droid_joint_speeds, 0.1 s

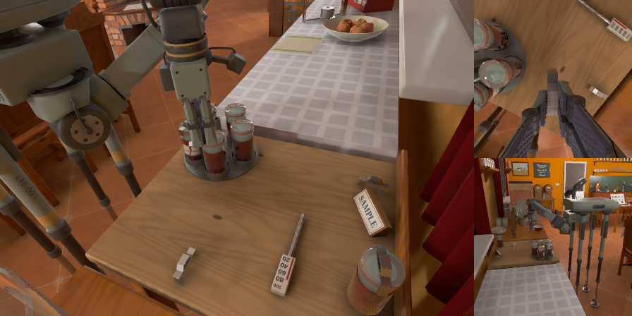R joints -69 113 56 117 -127 -106 89, 564 8 213, 1 0 -100, 51 -86 1, 13. Torso joints 541. Base. Camera 802 -331 504, -34 67 -66, 91 40 -7

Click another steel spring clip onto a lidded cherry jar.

[-0.61, -0.21, -0.18, 0.21, -0.03, -0.14, -0.13, 1.00, -0.016, 0.000, 0.000, 0.00]
